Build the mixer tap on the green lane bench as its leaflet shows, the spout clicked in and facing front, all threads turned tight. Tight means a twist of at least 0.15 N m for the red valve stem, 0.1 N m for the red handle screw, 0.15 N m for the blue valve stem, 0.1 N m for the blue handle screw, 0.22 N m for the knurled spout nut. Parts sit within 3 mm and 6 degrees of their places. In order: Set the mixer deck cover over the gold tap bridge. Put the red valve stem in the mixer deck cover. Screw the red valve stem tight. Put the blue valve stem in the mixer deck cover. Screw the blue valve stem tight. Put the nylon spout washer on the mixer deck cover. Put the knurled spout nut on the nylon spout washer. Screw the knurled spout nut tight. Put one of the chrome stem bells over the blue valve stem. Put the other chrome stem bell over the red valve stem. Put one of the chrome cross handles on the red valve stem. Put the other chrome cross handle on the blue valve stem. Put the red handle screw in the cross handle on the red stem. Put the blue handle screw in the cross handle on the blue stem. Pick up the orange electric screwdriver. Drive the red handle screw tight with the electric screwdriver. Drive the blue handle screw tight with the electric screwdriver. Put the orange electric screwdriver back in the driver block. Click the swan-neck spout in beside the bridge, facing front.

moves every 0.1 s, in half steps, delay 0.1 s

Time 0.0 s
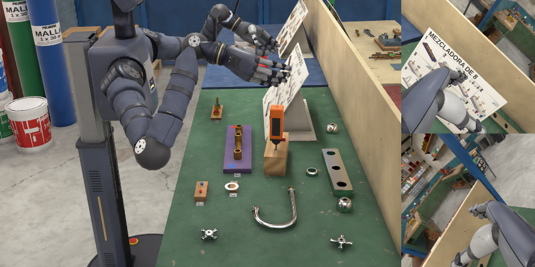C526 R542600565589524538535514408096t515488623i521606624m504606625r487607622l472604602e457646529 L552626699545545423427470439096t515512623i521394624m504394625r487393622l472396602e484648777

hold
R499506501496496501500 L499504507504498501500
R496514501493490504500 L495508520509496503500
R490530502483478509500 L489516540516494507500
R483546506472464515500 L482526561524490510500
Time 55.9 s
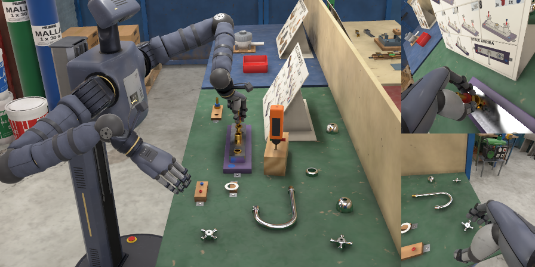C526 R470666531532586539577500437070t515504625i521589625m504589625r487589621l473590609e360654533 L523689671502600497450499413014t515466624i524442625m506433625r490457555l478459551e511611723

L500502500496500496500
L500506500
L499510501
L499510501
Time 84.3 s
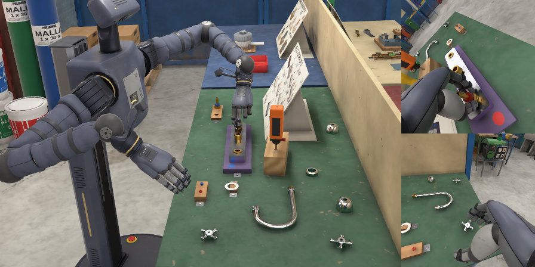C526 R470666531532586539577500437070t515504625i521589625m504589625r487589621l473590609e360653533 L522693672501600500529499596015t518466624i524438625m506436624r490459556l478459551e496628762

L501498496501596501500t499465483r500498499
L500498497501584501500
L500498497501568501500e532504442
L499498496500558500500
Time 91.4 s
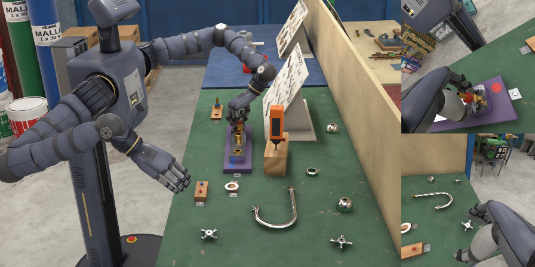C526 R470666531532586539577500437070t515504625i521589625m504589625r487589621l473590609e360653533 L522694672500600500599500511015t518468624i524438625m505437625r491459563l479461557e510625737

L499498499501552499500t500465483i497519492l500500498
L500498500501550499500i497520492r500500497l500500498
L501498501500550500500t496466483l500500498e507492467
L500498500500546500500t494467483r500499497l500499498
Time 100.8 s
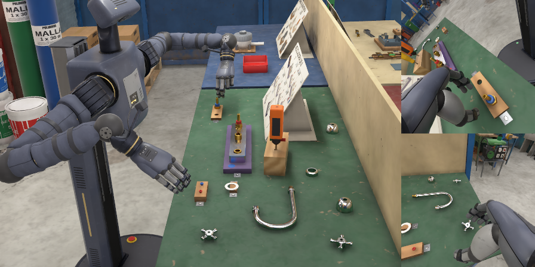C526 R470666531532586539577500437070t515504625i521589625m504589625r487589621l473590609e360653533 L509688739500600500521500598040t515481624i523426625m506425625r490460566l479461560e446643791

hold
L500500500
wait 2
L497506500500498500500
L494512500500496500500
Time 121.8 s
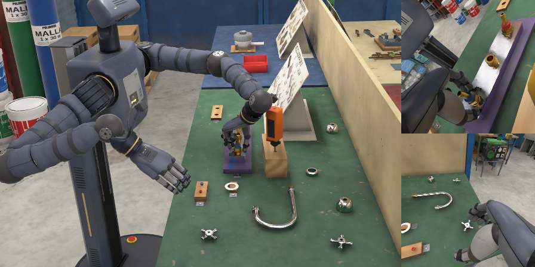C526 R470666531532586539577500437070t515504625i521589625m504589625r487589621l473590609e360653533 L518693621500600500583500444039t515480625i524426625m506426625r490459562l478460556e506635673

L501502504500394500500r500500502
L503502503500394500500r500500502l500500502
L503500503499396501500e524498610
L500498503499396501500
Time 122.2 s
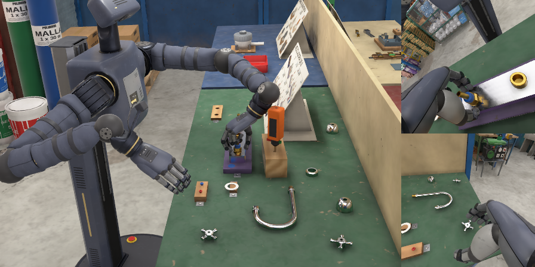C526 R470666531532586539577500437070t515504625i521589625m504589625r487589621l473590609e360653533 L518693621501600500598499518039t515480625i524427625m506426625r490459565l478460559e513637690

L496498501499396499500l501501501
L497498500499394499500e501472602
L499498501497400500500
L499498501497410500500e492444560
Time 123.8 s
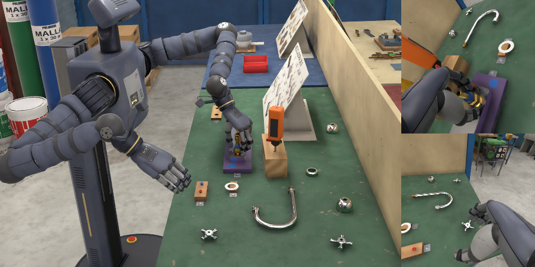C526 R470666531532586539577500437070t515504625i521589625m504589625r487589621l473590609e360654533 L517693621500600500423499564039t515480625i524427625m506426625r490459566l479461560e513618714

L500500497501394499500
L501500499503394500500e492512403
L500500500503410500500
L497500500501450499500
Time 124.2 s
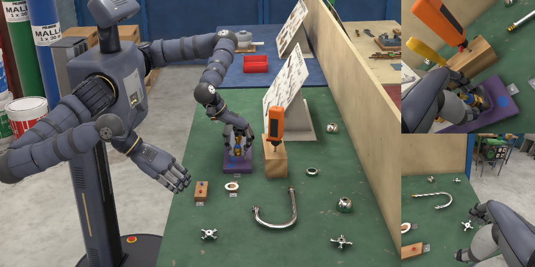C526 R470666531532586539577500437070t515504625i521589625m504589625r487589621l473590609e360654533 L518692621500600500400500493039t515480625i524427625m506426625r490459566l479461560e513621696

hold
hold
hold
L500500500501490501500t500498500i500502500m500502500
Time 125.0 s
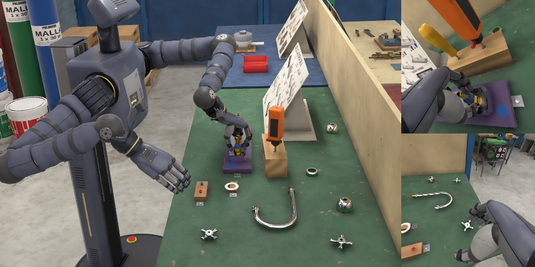C526 R470666531532586539577500437070t515504625i521589625m504589625r487589621l473590609e360654533 L517693621500600500406500466029t515474624i524430625m506430625r490459566l479461559e511623688

Lt500498500i500504500m500504500r500500501l500500501
Lt499506501m500502501l500500501
Lt500494499i500501500m500502500r500500501l500500501
Lt502478492i499509497m500509496r500500497l500500498
L499500501500506500500t504464484i498516494m499516492l501500497
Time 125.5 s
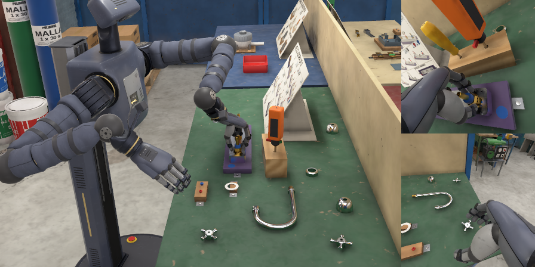C526 R470666531532586539577500437070t515504625i521589625m504589625r487589621l473590609e360654533 L518693621500600500407500463023t515472623i524434625m506434625r490459566l479461559e511624687

L499500501500524500500t504467485r500500497
L501500501500548500500t504467485i497517494m499517493r500500497l501499498e506482537
L503498503500574500500m500518493l501500498
L501500504499594501500r500500497l500500498e511482583
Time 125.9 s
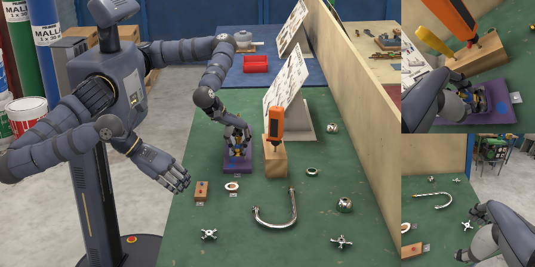C526 R470666531532586539577500437070t515504625i521589625m504589625r487589621l473590609e360654533 L517693620500600501402500480015t517466622i523438624m505435624r490459562l479460556e512622690

L501500504499604501500t501468485r500500497l500500498
L503500503500606500500e506496598
L501500501499604499500t498468485i499515495m500515493r500499497l500499498
L501500501497600500500e495492574
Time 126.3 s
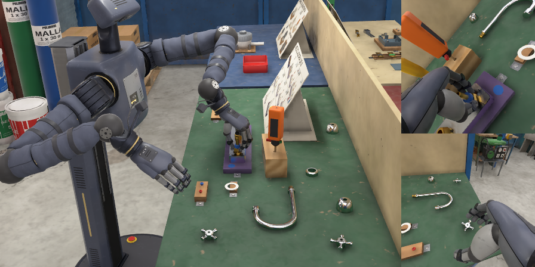C526 R470666531532586539577500437070t515504625i521589625m504589625r487589621l473590609e360654533 L517693621500600501414499550014t519467623i522438624m505437624r491460559l479460554e514620708

L501500501499588501500e492478545
L501500501500572500500r499499499l500499499
L503500500499564499500
L503500500497562500500t497468485i497513495r499499499l500499499
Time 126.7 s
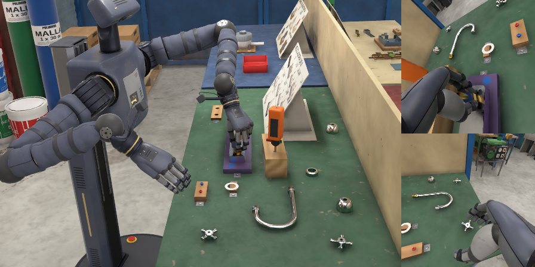C526 R470666531532586539577500437070t515504625i521589625m504589625r487589621l473590609e360654533 L517693621500600501461499592014t519466623i524439624m504437624r490459557l479459552e513617719

L504500499499562501500
L504500499499560501500e509564508
L503500497499562501500e509592508
L504500499499576501500t496468484r500499499e507606484
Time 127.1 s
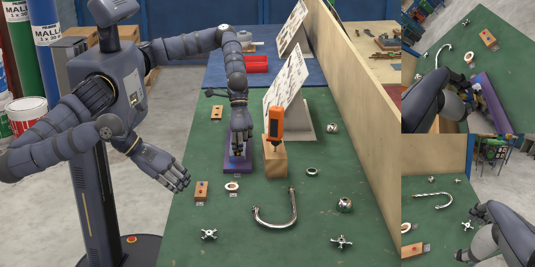C526 R470666531532586539577500437070t515504625i521589625m504589625r487589621l473590609e360654533 L517693621500600501505499600014t518466623i523439624m504437624r490458556l478458551e514624721

L504500499499590501500
L504500496499598501500
L504500496500602500500e502524409
L503500494500606500500
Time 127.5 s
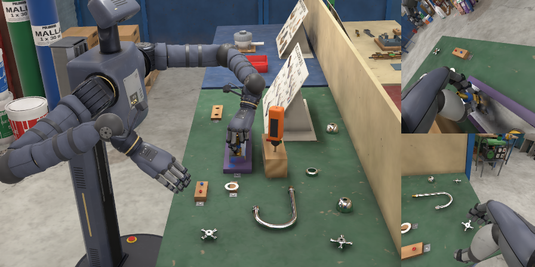C526 R470666531532586539577500437070t515504625i521589625m504589625r487589621l473590609e360654533 L517693622500600501562499578014t517466623i523438624m504436624r490457556l478458551e515641714

L503500494499606501500e490496390
L500500494499606501500t496469485m501517492e484482387
L498500493500606500500
L498500493501608499500
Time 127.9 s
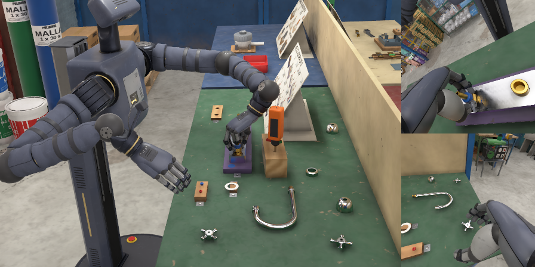C526 R470666531532586539577500437070t515504625i521589625m504589625r487589621l473590609e360654533 L518693622500600499599500512014t516466623i523438624m505435624r490457556l478458551e513640692

L496500493500608500500e468484410
L496502493501606501500e471466427
L496500493503604500500t499472487i499510496m500516493e474454441
L494500494503572500500t499488496i499504499m500507498e480464466
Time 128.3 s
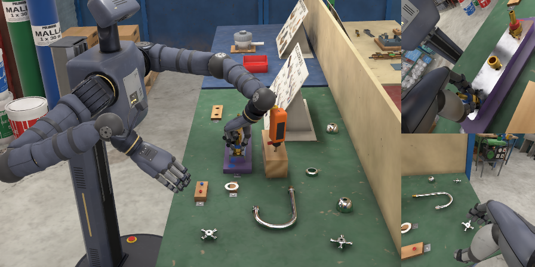C526 R470666531532586539577500437070t515504625i521589625m504589625r487589621l473590609e360654533 L519693622500600499579499439015t513467623i523440624m506435624r490457556l478458551e507636674

Lt500501500i499500500m499500500e491490483
L493500499500504500500t500502500i499498500m499499500
L494500497500498500500t500502500i500497500m500497500
L494500497500496500500t499503500i500496500m500496500
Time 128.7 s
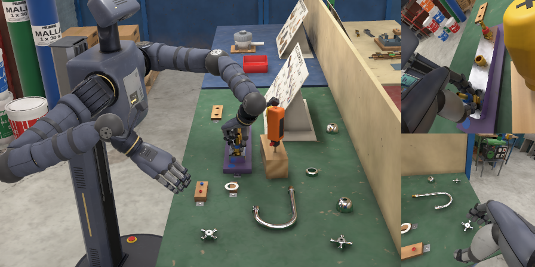C526 R470666531532586539577500437070t515504625i521589625m504589625r487589621l473590609e360653533 L518693621500600500557500418019t514469623i523438624m505434625r490457556l478458551e505632670

L497500497500496500500t500510500i500490500m500492500r500501504l501502502
L499500499500496500500t501511501i500489501m500495501r500501503l500501503
L500500500500494500500t501507501i500490501r500502507l501502506
L499500501500462500500i500498501r500501504l500500504
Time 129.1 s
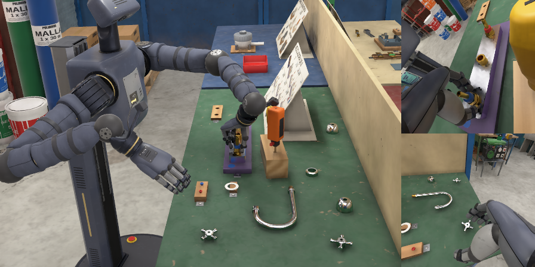C526 R470666531532586539577500437070t515504625i521589625m504589625r487589621l473590609e359653534 L518693621500600500559500419035t514478624i524428624m505427625r490458558l478460553e505632670

L500500503500422500500i500502500m501500500l500500502
L501500504500402500500r500500502l500500502
L503500503499396501500r500500502
L501502504499394501500r500500502e532514593
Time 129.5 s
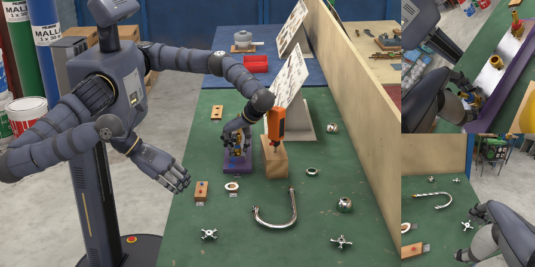C526 R470666531532586539577500437070t515504625i521589625m504589625r487589621l473590609e360653534 L518693621501600500589499455039t514480624i524426625m506426626r490459563l478460557e508635676

L501502504499394501500r500500502l501500501e530502607
L500500503499396501500
L499498501499396501500e516494607
L497496500499396499500r500501501l500501501
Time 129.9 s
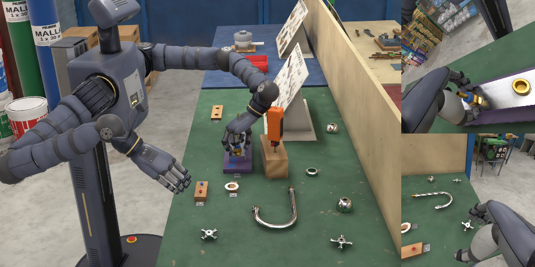C526 R470666531532586539577500437070t515504625i521589625m504589625r487589621l473590609e360654533 L518693621500600500595500531039t514480624i524427625m507426626r490459565l479460559e514637697

L499498501499396499500e500468598
L499500501497402500500
L500500500497410500500
L497500500499420499500e489428531
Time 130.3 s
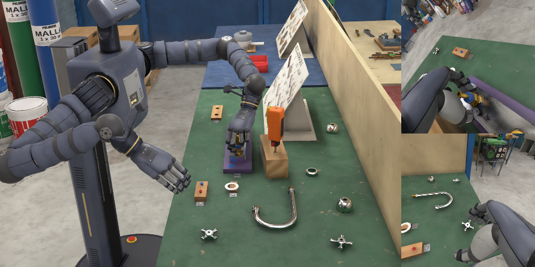C526 R470666531532586539577500437070t515504625i521589625m504589625r487589621l473590609e360654533 L518693621500600501548499588039t514480624i524427625m507426626r490460566l479461560e515631716

L497498500500432500500
L497498500500442500500
L499500499500446500500
L497500500500446500500e488450480
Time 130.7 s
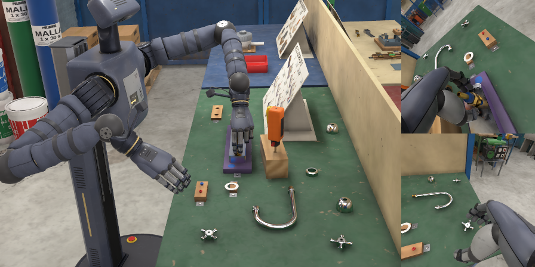C526 R470666531532586539577500437070t515504625i521589625m504589625r487589621l473590609e360654533 L518693621501600501497499600039t514480624i524427625m507426626r490460566l478461560e512616719

L497500500500446500500e498492493
L500500500500444500500e510534504
L503500500499442501500e514556505
L503500500499428499500e514558486
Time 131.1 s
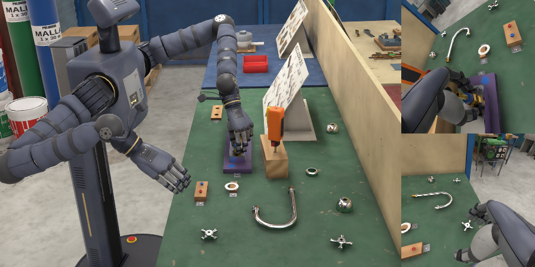C526 R470666531532586539577500437070t515504625i521589625m504589625r487589621l473590609e360654533 L517693621500600501459499591039t514480624i524427625m507426626r490460566l478461560e512613717

L501500499500408500500
L499498496500398500500
L499500496501396499500e499504407
L500500497501394499500
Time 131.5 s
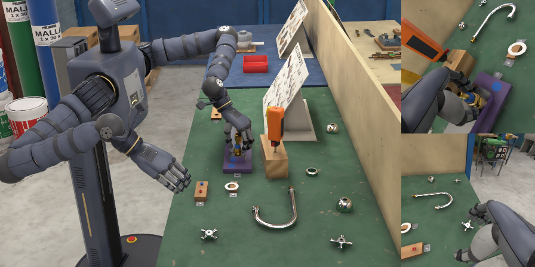C526 R470666531532586539577500437070t515504625i521589625m504589625r487589621l473590609e360654533 L517693621499600500413500549039t514480624i524427625m507426626r490460566l479461560e514621710

L501500499501396499500e489510403
L499500501503426500500
L497500500503468500500
hold
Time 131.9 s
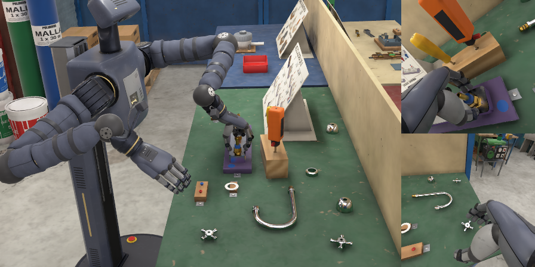C526 R470666531532586539577500437070t515504625i521589625m504589625r487589621l473590609e360654533 L518693621500600500402500483039t514480624i524427625m507426626r490460566l479461560e512623692

hold
L499500501501498501500t501498500i500501500m500502500
L500500500500496500500t501496499m500503499
L500500500500498500500t502483497i499507499m499508498r500499498l500499498
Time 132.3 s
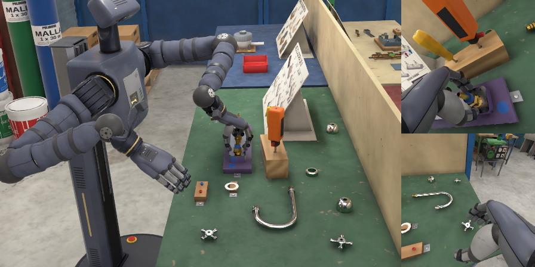C526 R470666531532586539577500437070t515504625i521589625m504589625r487589621l473590609e360654533 L517693621500600500402500479038t515480624i524427625m507427626r490460566l479461560e512623691

Lt500496500i500504500m500505500r500499500l501500500
Lt499499501i500504501m500504501
L500500500500502500500t499506501i500503501m500503501r500500501l500500501
Li500504500m500505500
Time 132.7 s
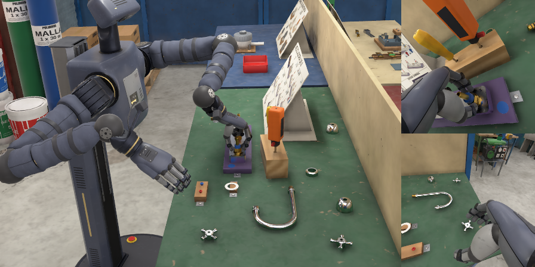C526 R470666531532586539577500437070t515504625i521589625m504589625r487589621l473590609e360654533 L517693621500600500402500478025t515472624i524432625m506433625r490459566l479461559e512624690

L500500500500506500500i500506500m500501500
L500500500500524500500i500506500
L497500500500548500500t500497500i500502499m500503499
L499500501499572501500t502481495i499508496m500510496r500500498l501500498e508486564
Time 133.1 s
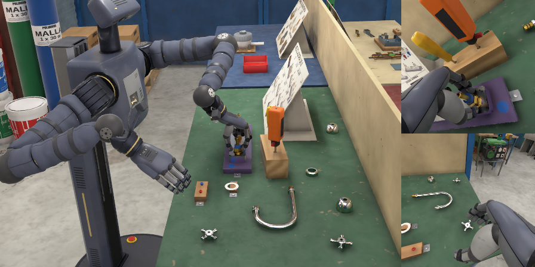C526 R470666531532586539577500437070t515504625i521589625m504589625r487589621l473590609e360654533 L518693621500600501401500486026t515476624i524436626m506434626r490459566l478461560e512623692

L500500503499590501500t503467489i498514494m499517493r500500497l501500497
L499500504500600500500t504464484i497517493m499519491r500500497e504492588
L500500503500602500500t503467485r500500497l501500497
L500500503499600501500t502466484i497518493m499520491r500500497e497496578
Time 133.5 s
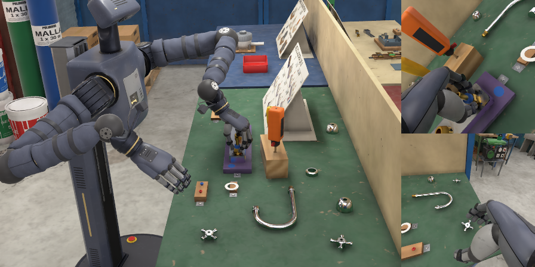C526 R470666531532586539577500437070t515504625i521589625m504589625r487589621l473590609e360654533 L517693621500600501411500546015t517469623i524440624m506438625r490459563l479461557e514621708

L500500503499596501500l501500498e492482557
L501500504499582501500r500500497l500500498
L503500503497568500500l500500498e496492518
L504498501497560500500
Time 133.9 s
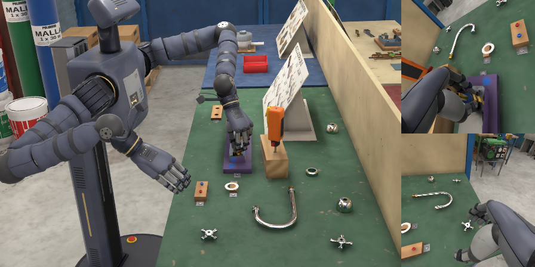C526 R470666531532586539577500437070t515504625i521589625m504589625r487589621l473590609e360654533 L517693621500600501461499592013t518468623i524440624m502439625r490460560l479461554e513619719

L504498501500560500500t500467484r500499498l500499498e506542514
L506498500500562500500e509584517
L506498500499564501500e509602506
L506498500499572501500t498467484r499499498l500499499e504600487
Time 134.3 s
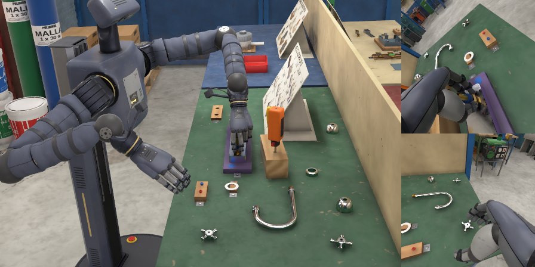C526 R470666531532586539577500437070t515504625i521589625m504589625r487589621l473590609e360654533 L517693621501600501506499600013t518468623i524441624m502440625r490459558l479460552e514627722

L506500500500586500500
L506500500500598500500
L506500497501602501500m503519490r500498499l500499500
L506500497501602501500
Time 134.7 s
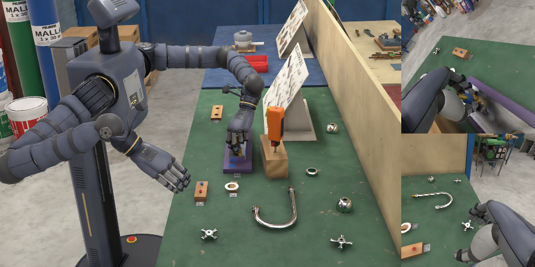C526 R470666531532586539577500437070t515504625i521589625m504589625r487589621l473590609e360654533 L517693622501600500562499578013t518468623i524440624m502439625r490458556l478459551e515643714

L506500497500602500500t497467484m501519490e492492394
L503500497500602500500m496519490e486474394
L503500497500600500500
L503500494501600501500i496516494m498521490
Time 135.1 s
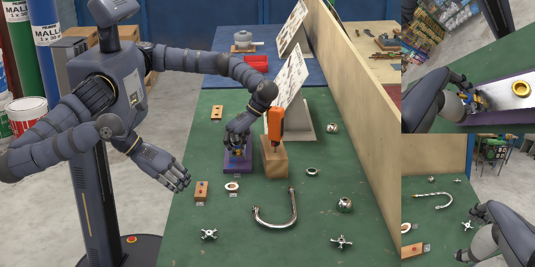C526 R470666531532586539577500437070t515504625i521589625m504589625r487589621l473590609e360654533 L518693622501600499599500515014t515468623i524441624m507437625r490457556l478458551e513642693

L500500492503602500500e468482404
L497500492503602500500t501468485i497517493m502522489e469468417
Re500498500 L497500492503604500500e472452437
L496500493501584499500t500481493i499509497m500512495e480456458
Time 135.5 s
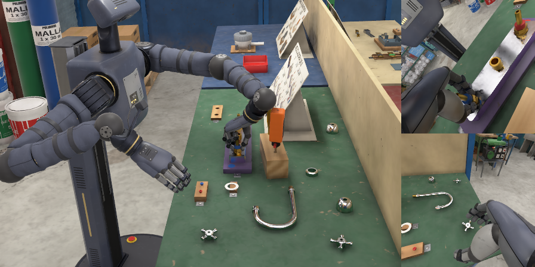C526 R470666531532586539577500437070t515504625i521589625m504589625r487589621l473590609e360654533 L518693622500600499583500444014t514469623i523441625m505437625r490457556l478458551e507638675

L497500494500542500500t500498500i499501500m497503499
L496500496500510500500t500501500i499498500m497500500
L496500496500498500500t500502500i499497500m498498500
L496500496500496500500t500503500i499497500m499497500
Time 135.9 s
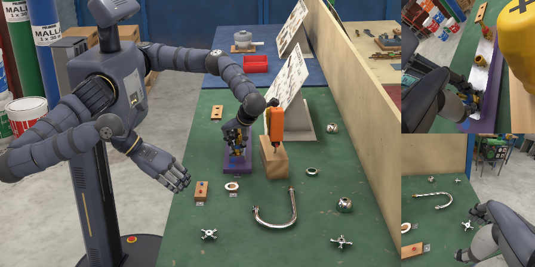C526 R470666531532586539577500437070t515504625i521589625m504589625r487589621l473590609e360654533 L518693621500600500557500418018t514470624i524440625m505436626r490457556l478458551e505632670

L497500497500496500500t500506500i500493500m499494500r500501502l500501501
L499498499500496500500t500509501i500489500m501491500r500502504l501502503
L500500500500496500500i500489500m502494500r500504505l501502506
L500500500500476500500t500504501i500494500r500502506l500501504
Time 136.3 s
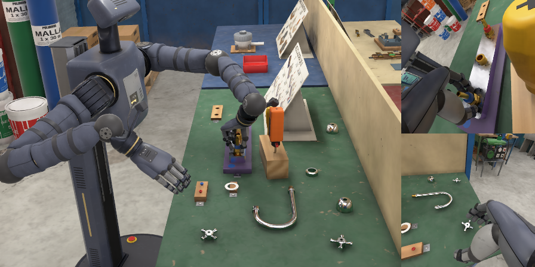C526 R470666531532586539577500437070t515504625i521589625m504589625r487589621l473590609e360654533 L518693621500600500559500419031t515476624i524432625m504430626r490458558l478459552e505633670

L499500501500436500500i500499500r500500504l500500502
L500500503500404500500r500499503l500500502
L501500504500392500500i500501500r500500502
L501500504499392501500i500501500r500500502
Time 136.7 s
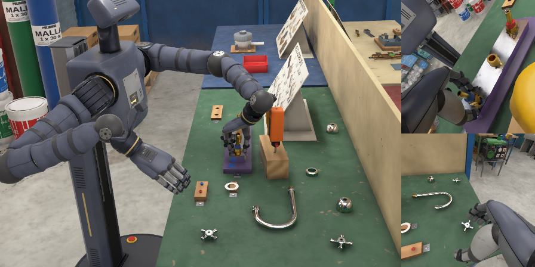C526 R470666531532586539577500437070t515504625i521589625m504589625r487589621l473590609e360654533 L518693621500600500586500450039t514480625i524426625m506427626r490459563l478460557e507635675

L501500504499390501500r500500502l501500501e533506604
L501500501499390501500
L499498501499390501500l500500501e517494617
L499496501499390501500l500501501
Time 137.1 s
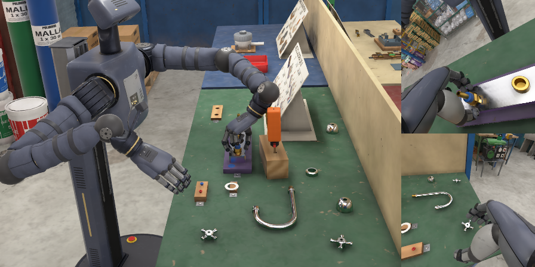C526 R470666531532586539577500437070t515504625i521589625m504589625r487589621l473590609e360654533 L518694621501600500596499528039t514480625i524427625m506427626r490460566l479460558e514638696

L497498503500390500500e501472602
L497500500499398499500
L497498500497412500500e492442557
L497500500497420500500
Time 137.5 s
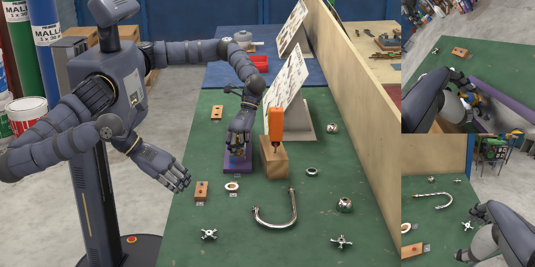C526 R470666531532586539577500437070t515504625i521589625m504589625r487589621l473590609e360653533 L518693621501600501548499588038t514480625i524427625m506427626r490460566l479461559e515632716

L499500499499428499500
L497500500499440499500
L497498500500446500500
L497500500501448501500e493464487
